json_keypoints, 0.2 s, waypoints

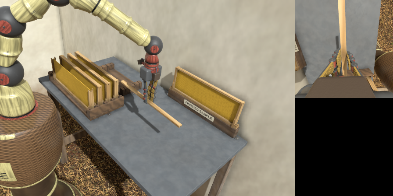R 215 -592 205, 0 -1 -100, -77 64 -1, 18. Base. Camera -753 -717 895, 81 11 -58, 19 -98 8
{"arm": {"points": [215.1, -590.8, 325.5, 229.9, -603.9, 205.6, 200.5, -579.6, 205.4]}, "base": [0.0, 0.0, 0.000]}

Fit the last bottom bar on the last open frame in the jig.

{"arm": {"points": [230.1, -547.8, 370.0, 240.9, -556.9, 250.0, 219.0, -539.1, 250.0]}}
